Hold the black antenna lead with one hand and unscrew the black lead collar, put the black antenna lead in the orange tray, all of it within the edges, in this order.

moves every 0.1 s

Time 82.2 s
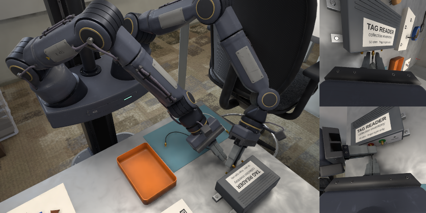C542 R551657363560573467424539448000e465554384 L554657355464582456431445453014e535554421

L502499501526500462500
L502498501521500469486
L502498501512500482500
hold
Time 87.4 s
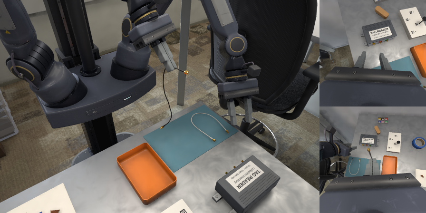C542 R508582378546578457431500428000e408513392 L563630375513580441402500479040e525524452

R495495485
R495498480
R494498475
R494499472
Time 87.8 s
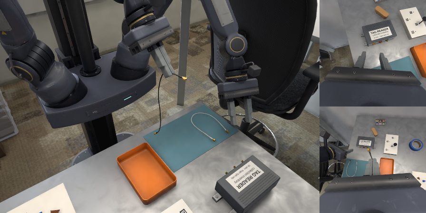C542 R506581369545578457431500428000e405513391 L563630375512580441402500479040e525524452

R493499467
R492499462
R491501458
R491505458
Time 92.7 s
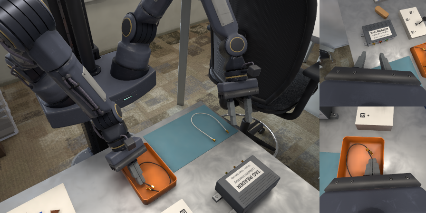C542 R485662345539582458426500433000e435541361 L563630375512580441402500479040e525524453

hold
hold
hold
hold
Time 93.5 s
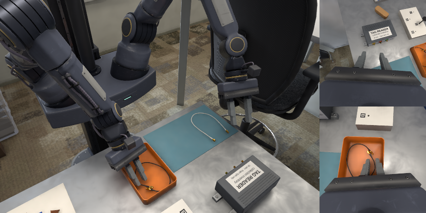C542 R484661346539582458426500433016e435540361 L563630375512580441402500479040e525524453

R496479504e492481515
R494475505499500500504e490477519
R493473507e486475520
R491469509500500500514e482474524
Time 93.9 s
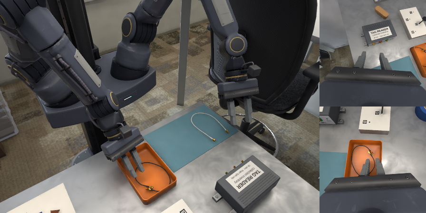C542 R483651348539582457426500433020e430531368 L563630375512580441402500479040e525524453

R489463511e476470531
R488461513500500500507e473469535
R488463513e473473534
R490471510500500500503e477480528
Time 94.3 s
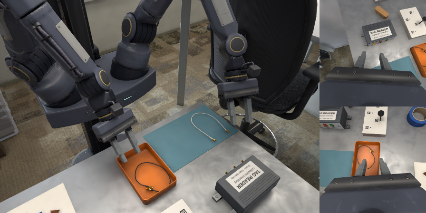C542 R478636353539582457426500432037e419519382 L563630375512580441402500479040e525524453

R493481507
R496490504
hold
hold
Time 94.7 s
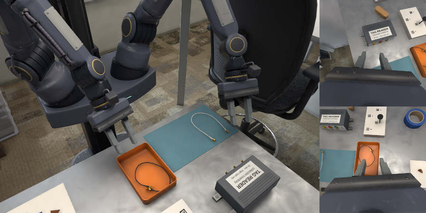C542 R477631355539582458426500433040e414515387 L563630375512580441402500479040e525524452

hold
hold
hold
hold
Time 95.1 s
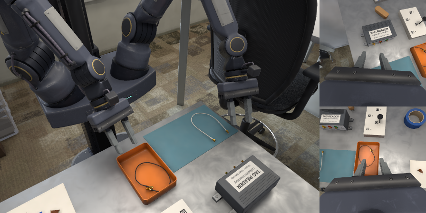C542 R477631355539582457426500433040e415515387 L563630375512580441402500479040e525524452

hold
hold
hold
hold
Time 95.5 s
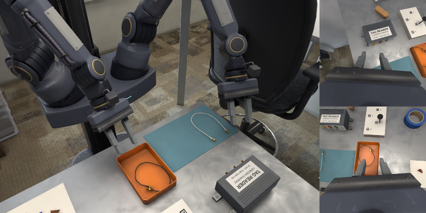C542 R477631355539582457426500433040e415515387 L563630375512580441402500479040e525524453

done
